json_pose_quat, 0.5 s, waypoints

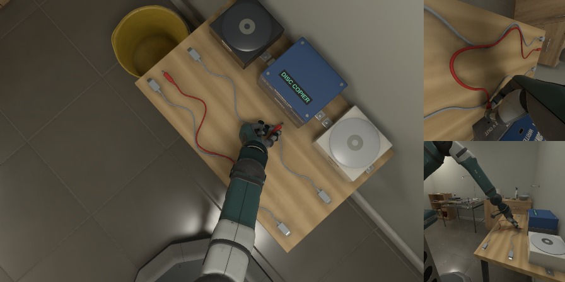R 37 -633 29, -59 -55 -59, 80 -35 -48, 1, tips 16 35 124, 16 57 126, 6 45 63. Base. Camera 135 -430 1373, 3 -9 -100, -94 -35 1
{"arm": {"position": [0.037, -0.633, 0.029], "rotation": [0.023, 0.685, 0.572, -0.451], "gripper": 0.001, "thumb": [0.016, 0.035, 0.124], "index": [0.016, 0.057, 0.126], "middle": [0.006, 0.045, 0.063]}, "base": [0.000, 0.000, 0.000]}

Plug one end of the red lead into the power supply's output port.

{"arm": {"position": [0.031, -0.644, 0.028], "gripper": 0.000, "thumb": [0.017, 0.046, 0.121], "index": [0.018, 0.045, 0.122]}}
